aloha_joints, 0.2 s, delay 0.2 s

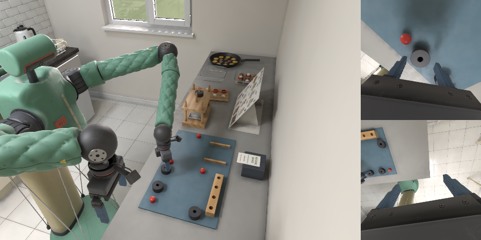R joints -14 124 24 106 123 -86 27, 654 -489 1311, 0 0 -100, 0 -100 0, 110. L joints 105 27 -119 116 -87 64 115, 644 14 925, 0 0 -100, 50 -87 0, 70. Torso joints 690. Base. Camera 935 -865 1900, -18 78 -60, 98 21 -3
[1.838, 0.478, -2.082, 2.025, -1.527, 1.122, 2.004, 0.64, -0.248, 2.166, 0.412, 1.858, 2.148, -1.504, 0.467, 1.00, 0.690, 0.000, 0.000, 0.000]

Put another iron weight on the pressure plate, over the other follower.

[1.832, 0.476, -2.084, 2.023, -1.536, 1.118, 2.007, 0.64, -0.248, 2.165, 0.412, 1.857, 2.148, -1.505, 0.466, 1.00, 0.690, 0.000, 0.000, 0.000]
